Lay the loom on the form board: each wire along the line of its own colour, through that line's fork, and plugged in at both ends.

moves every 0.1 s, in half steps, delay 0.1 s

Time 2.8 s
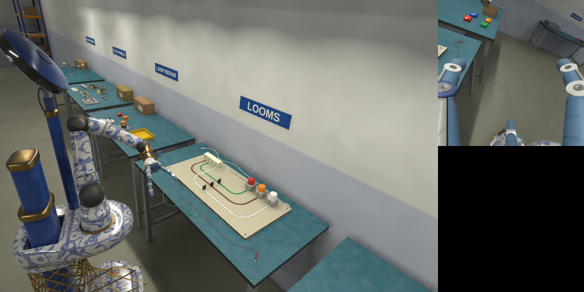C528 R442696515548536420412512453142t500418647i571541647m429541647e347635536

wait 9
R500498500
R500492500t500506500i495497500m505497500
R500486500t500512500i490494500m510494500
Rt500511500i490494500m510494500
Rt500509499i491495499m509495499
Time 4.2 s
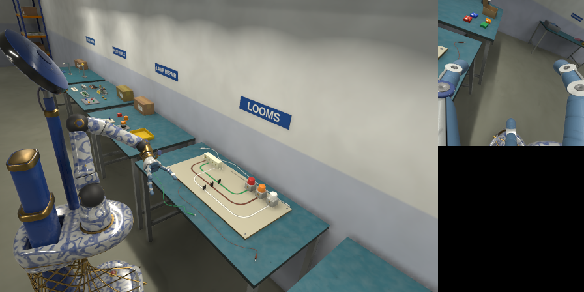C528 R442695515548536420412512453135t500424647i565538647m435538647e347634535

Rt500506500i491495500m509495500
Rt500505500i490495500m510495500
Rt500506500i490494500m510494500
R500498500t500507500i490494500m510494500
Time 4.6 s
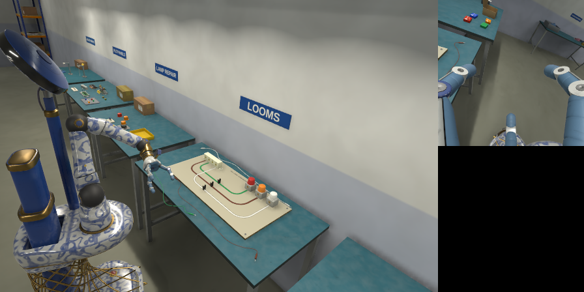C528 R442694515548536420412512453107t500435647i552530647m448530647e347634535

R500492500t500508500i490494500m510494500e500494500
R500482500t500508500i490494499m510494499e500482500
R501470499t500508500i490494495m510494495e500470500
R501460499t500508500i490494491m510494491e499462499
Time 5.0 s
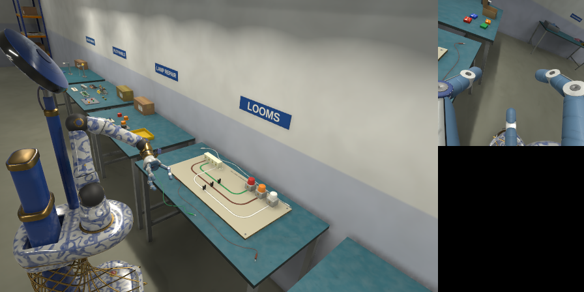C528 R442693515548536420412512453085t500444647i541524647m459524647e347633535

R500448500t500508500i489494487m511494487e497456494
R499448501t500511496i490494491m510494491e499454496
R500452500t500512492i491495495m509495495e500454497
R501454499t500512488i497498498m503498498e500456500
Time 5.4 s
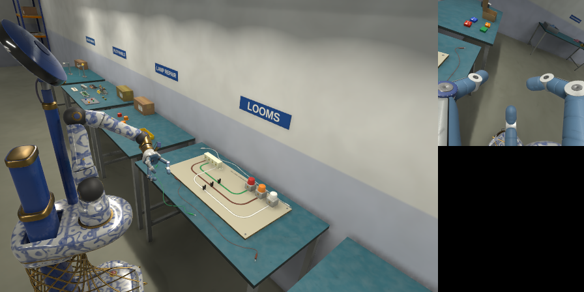C528 R442683515548536420413512453057t500455646i528516634m472516634e346624534

R500456500t500511490i496498499m504498499e500458500
R500460500t500510494e500458503
R500460500t500507497m503498500e500458503
R499456499t500506499e500456500
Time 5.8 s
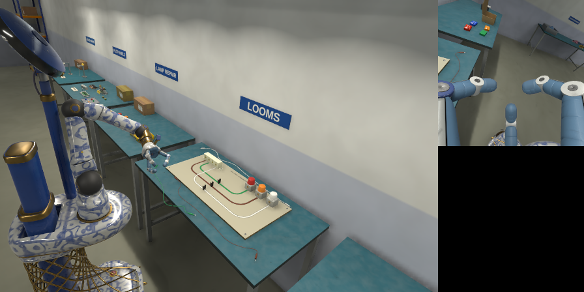C528 R442673515548536420412512453037t500472633i522513632m478513632e346613534

R499458499t500497502i495497498m505497498e500456500
R500456500t500503498i486492492m513492492e500456500
R500456500t500502499i500500501m499500500e501456501
R500454500t500503499e500456500
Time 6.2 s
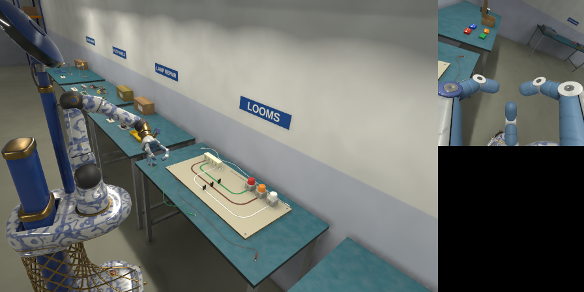C528 R442663515548536420412512453023t500474633i514508629m486508629e346603534

R501456499i507504504e500456500
R500458500e501458501
R500462500m499501501e501458504
R500470500e503462509
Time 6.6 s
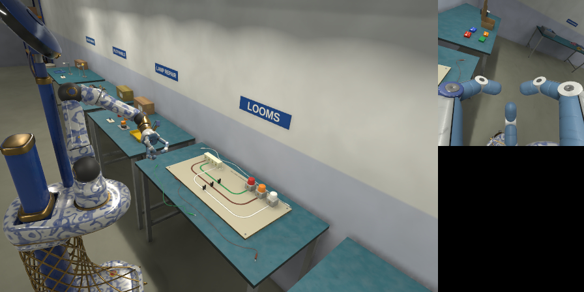C528 R442654515548536420412512453031t500476632i520512633m479511632e346594534

R500482500e503476506
R500494500
hold
hold
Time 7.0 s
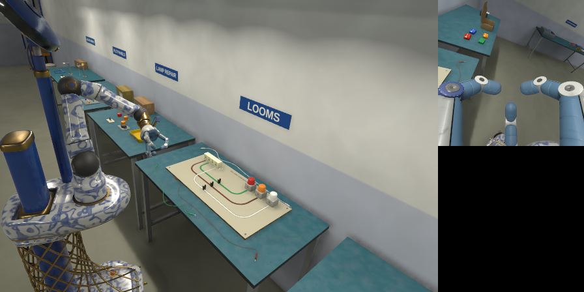C528 R442651515548535420412512453032t500476632i520512633m479512633e347591535

hold
hold
B502501501
B507502504
B513503507
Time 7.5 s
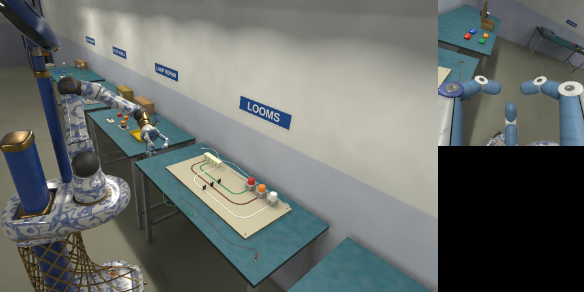C528 R443651515548536420413512453032t500476632i520512633m479512633e347591536

B519504509
B524506512
B528508515
B533509517
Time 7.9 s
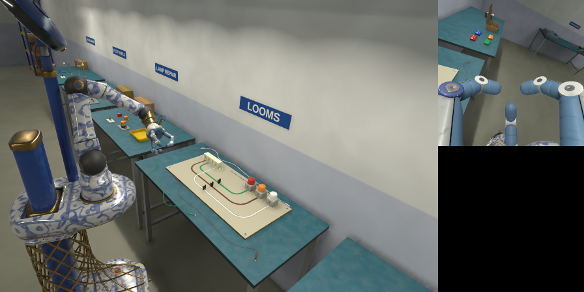C528 R450651524551536422414512450032t500476632i520512633m479512633e354591541

B537510519
B541511521
B544512523
B546512524
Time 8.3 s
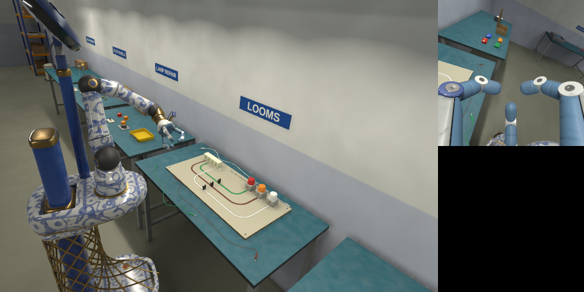C528 R463651540555536425417512445032t500476632i520512633m479512633e366591551

B549513526
B551513527
B552514527
B552514527
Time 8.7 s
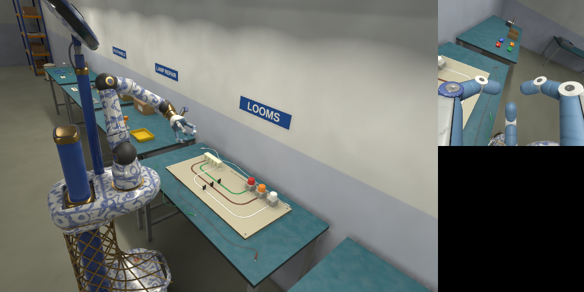C528 R477651560561536429422512439032t500476632i520512633m479512633e380591564

B551514526
B550514526
B548513525
B547513525
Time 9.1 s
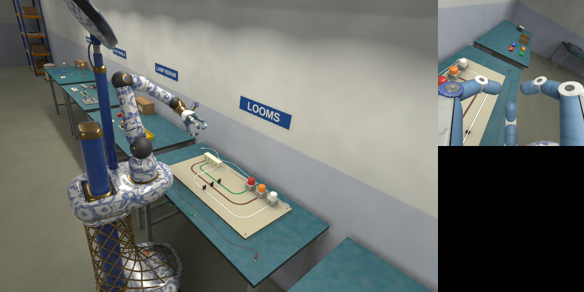C528 R488651579566536433426512434032t500476632i520512633m479512633e389591575

B544512523
B541511521
B538510520
B533508517
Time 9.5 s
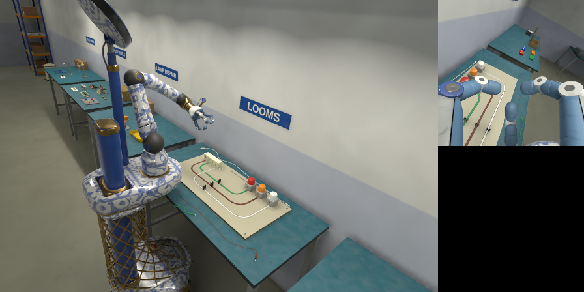C528 R499651601570536438431512428032t500476632i520512633m479512633e402591591

B529507515
B524506512
B518505510
B513503507
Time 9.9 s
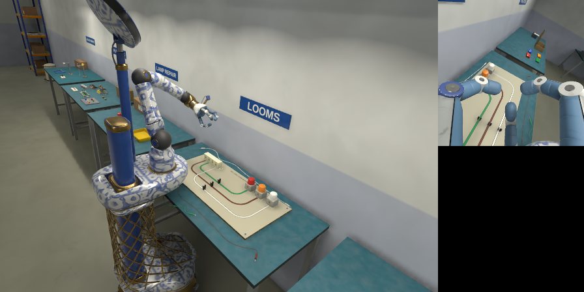C528 R504651612572536441434512426032t500476632i520512633m479512633e407591599

B507502504
hold
hold
hold
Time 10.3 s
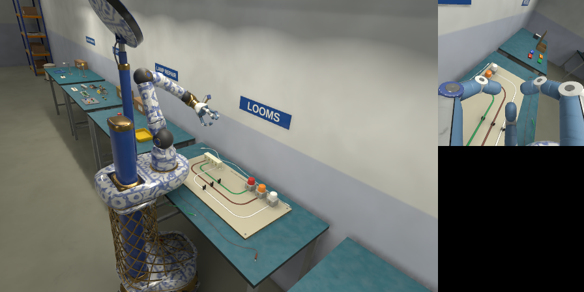C528 R505651614573536441434512425032t500476632i520512633m479512633e408591600

hold
hold
hold
hold
R501504499504500501500
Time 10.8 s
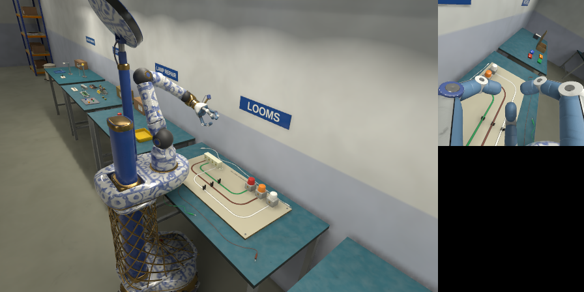C528 R505651614573536441434512425032t500476632i520512633m479512633e408591600

R501508499511502503500
R501516499523506506500
R496524501534510509500
R486534508542514512500
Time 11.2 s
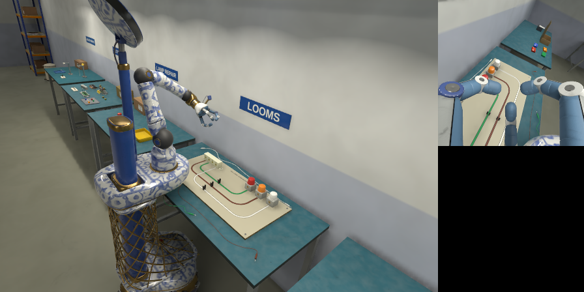C528 R505655614569547445431520430032t500476632i520512633m479512633e411589596

R476542515551518515500e526484461
R466548525556526520500e537482455
R457552534561532527500e548480455
R449556545563538536500e557480458
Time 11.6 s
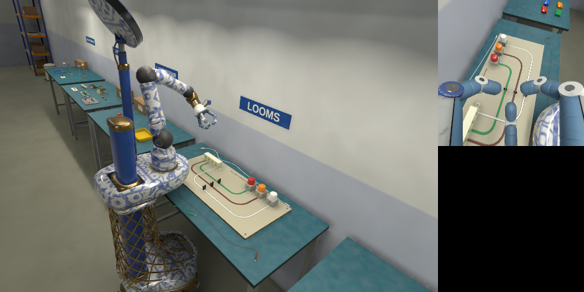C528 R499664618556571456420532450032t500476632i520512633m479512633e415587590

R440556556562546540500e567484465
R433556569559554546500e577488475
R424552580555560553500e584492485
R422544586546566558500e586496502
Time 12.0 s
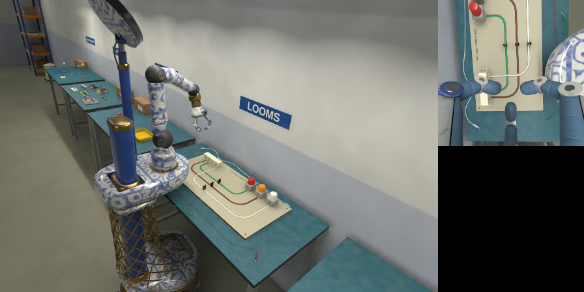C528 R485676632519596480402519494032t500476632i520512633m479512633e428583583

R423538593535572561500e585504520
R426536598525576562500e580510536
R431536601515580561500e572516553
R441536600504582558500e562520565
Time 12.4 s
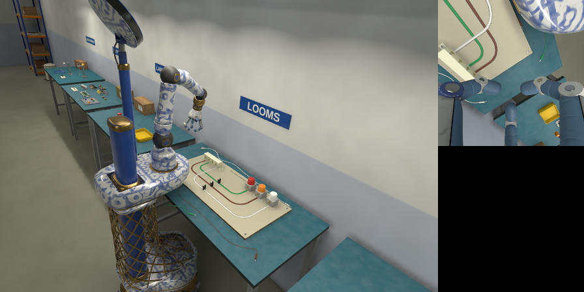C528 R466685655469595508419469550032t500476632i520512633m479512633e450585589

R453540600494582554500e546528578
R465548599487582549500e530532588
R478554595483580539500e512536592
R488558590480578531500e494536593
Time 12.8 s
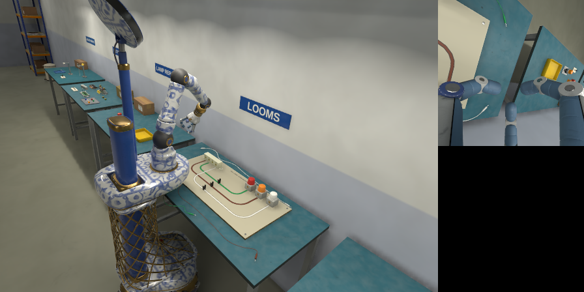C528 R457694675448581525473456585032t500476632i520512633m479512633e456591607

R498562583479576524500e477540590
R509560578481572518500e464540583
R516556571483568511500e451540576
R519546565487560504500e444536566
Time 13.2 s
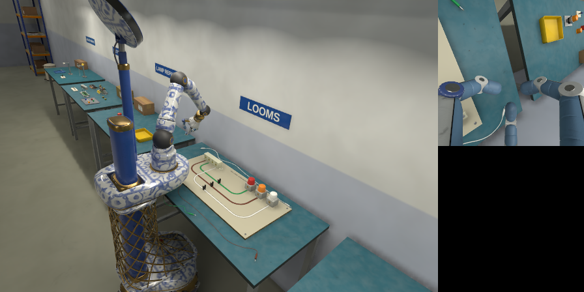C528 R458707692453579539525469592032t500476632i520512633m479512633e450600625

R521536558492554500500e440534553
R522528554496548499500e439532543
R519518548500540497500e442530535
R518508541501534496500e447524526
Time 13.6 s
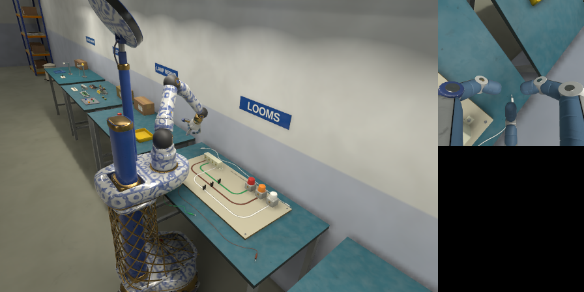C528 R463713704467581549554474580032t500476632i520512633m479512633e438607635

R515502535503528494500e453520518
R511498528504520496500e462516512
R506496520503514497500e473510507
R503496511e484504504
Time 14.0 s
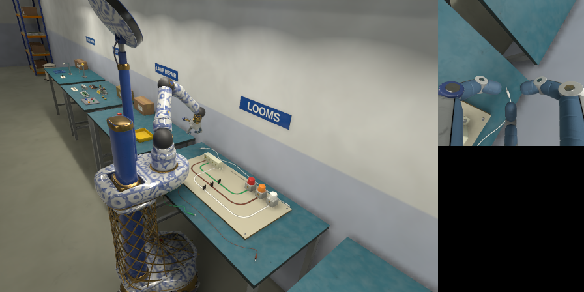C528 R465713710477581555565471570032t500476632i520512633m479512633e430611638

R501498504501504499500
hold
hold
R501502501500498500500t500501500m501500500
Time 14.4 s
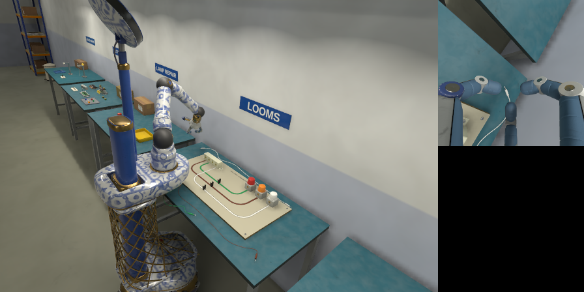C528 R466713711478580555566470569032t500476632i520512633m479512633e429611639

R507516504500492500500t500502499i498499499m502499499
R514534511500486500500t500507497i492495495m509495495
R527560521497476500500t500501500i499499499m501499499
R535580527496468499500t500505498i493496496m507496496
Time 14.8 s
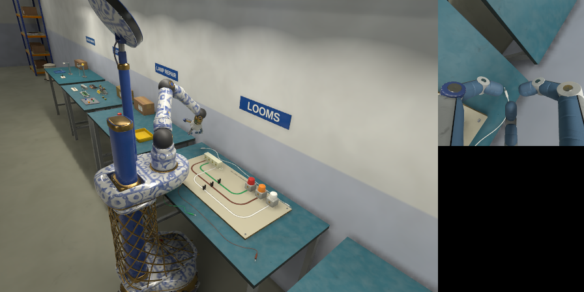C528 R468719713473581552559471575021t500480631i516509630m484509630e434617644

R539590531497462497500t500499502i502501503m498501503e559602560
R539590531499462499500t500502500i497498500m503498500e559608551
R539590531499462499500t500498502i503502503m497502503
R539590531497464497500t500499501
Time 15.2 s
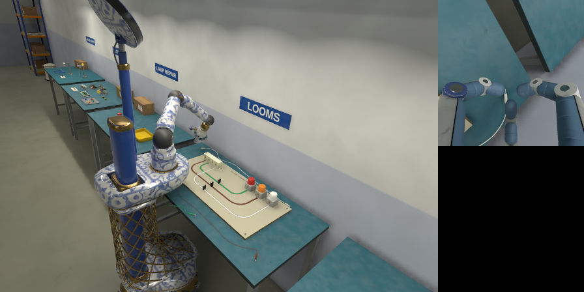C528 R476738720462583541536472589020t500481632i515509631m485508631e447639655

R535580527500470497500
R528566523500480497500
R520548517501490499500
R514534511
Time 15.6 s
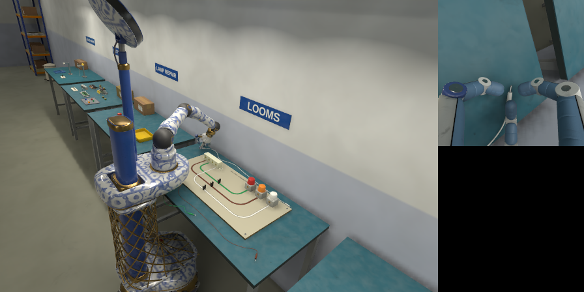C528 R481752724457584533520473594024t500480633i517510632m483510633e456655657

R508518506
hold
hold
hold
R510496513t500499500i501500500m499500500
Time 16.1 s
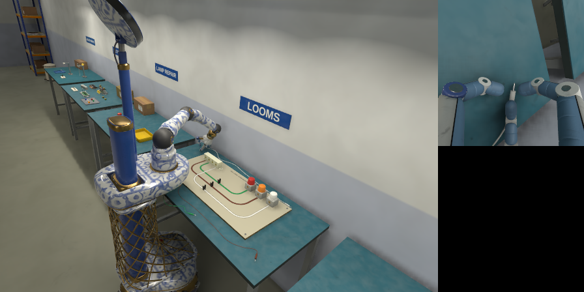C528 R483755725457584534520473594024t500480633i517510633m483510633e459660657

R520496523499502499500
R524500524
R518502521500502500500
R510506513
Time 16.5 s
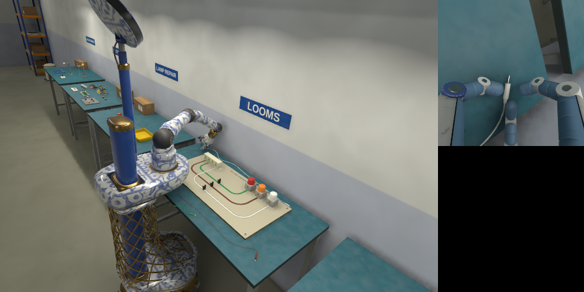C528 R486755729457584533521473594026t500479633i518510633m482510633e464666656

R504512504
R501512501
R500510500t500503500i497499500m503499500
Rt500505500i496498500m505498500
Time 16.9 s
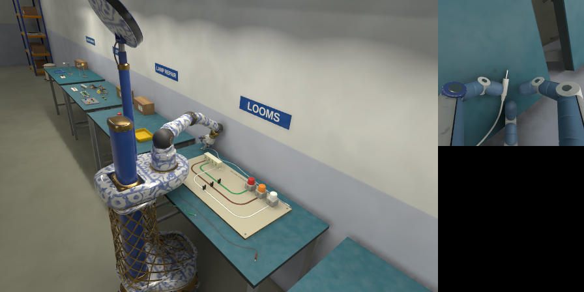C528 R487757731457584534521473594026t500479633i518510633m482510633e465668656

R500504500t500505500i496498500
R500506500t500504500i496497500m504497500
R501506499t500504500i496498500m504497500
R500508500t500504500i496498500m504497500
